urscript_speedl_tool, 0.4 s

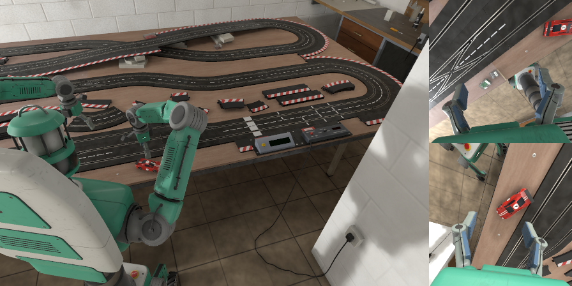R -315 915 934, 0 100 -1, -42 1 91, 84. L -615 812 979, 0 100 0, 99 0 -14, 116. Base. Camera 1080, 1 68 74, 100 -2 0

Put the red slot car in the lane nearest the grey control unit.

speedl(in_tool([0.005, 0.073, 0.117, 0.00, 0.00, 0.68]), a=5) # right
rq_move(70) # right
speedl(in_tool([0.000, 0.000, 0.000, 0.00, 0.00, 0.00]), a=5) # left
rq_move(0) # left
set_base([0.000, 0.000, 0.000])
